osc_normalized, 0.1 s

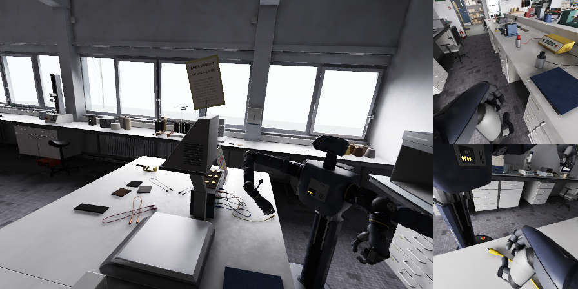R 352 -159 50, -46 -8 -88, -17 98 0, 7, tips 17 31 106, 18 63 108, 7 44 74, -10 41 66, -21 39 59. L 459 363 222, 31 -37 -88, -64 -76 10, 7, tips 17 -31 106, 18 -63 108, 7 -44 74, -10 -40 66, -21 -39 60. Base. Camera 1225 568 761, -50 -83 -25, -87 49 7

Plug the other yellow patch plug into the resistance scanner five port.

[-0.035, 0.023, -0.044, -0.001, 0.001, -0.028, 0.85, 0.002, -0.011, 0.002, -0.001, 0.012, -0.001, 0.000, 0.000, 0.000, 0.000, 0.000, 0.000, 0.000, 0.000, 0.000, 0.000, 0.000, 0.000, 0.000, 0.000, 0.000, 0.84, 0.000, 0.000, 0.000, 0.000, 0.000, 0.000, 0.000, 0.000, 0.000, 0.000, 0.000, 0.000, 0.000, 0.000, 0.000, 0.000, 0.000, 0.000]
